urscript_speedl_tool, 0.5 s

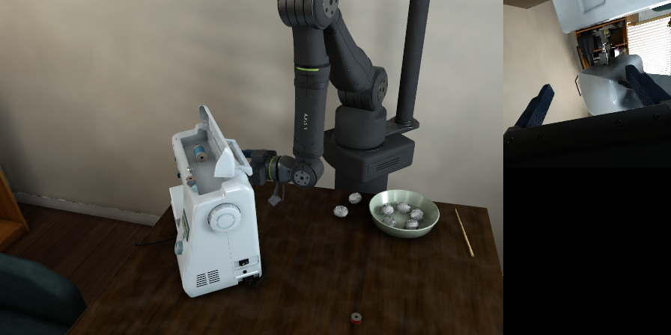R -106 570 937, -90 9 43, -43 1 -90, 110. Camera 726, -4 53 85, 100 8 0

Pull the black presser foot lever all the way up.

speedl(in_tool([-0.015, -0.008, -0.008, 0.00, 0.00, 0.00]), a=5)
rq_move(1)
